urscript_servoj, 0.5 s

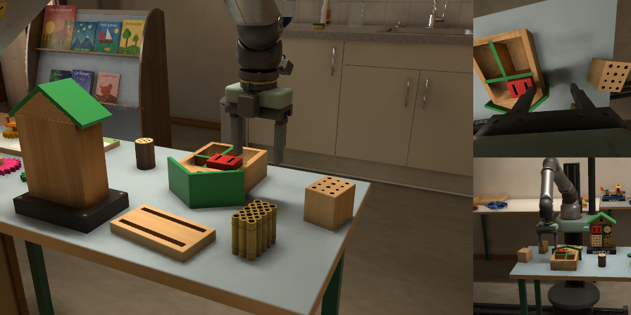R joints 18 45 18 84 -16 53 11, 634 -62 98, 0 0 -100, -10 -100 0, 73. Torso joints 476. Camera -61 -354 376, 84 41 -36, 43 -90 0
servoj([0.3122, 0.7870, 0.3197, 1.4732, -0.2825, 0.9251, 0.1887])
rq_move(85)
set_torso([0.476])

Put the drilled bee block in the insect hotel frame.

servoj([0.4856, 0.8217, 0.2961, 1.3997, -0.2620, 0.9571, 0.1183])
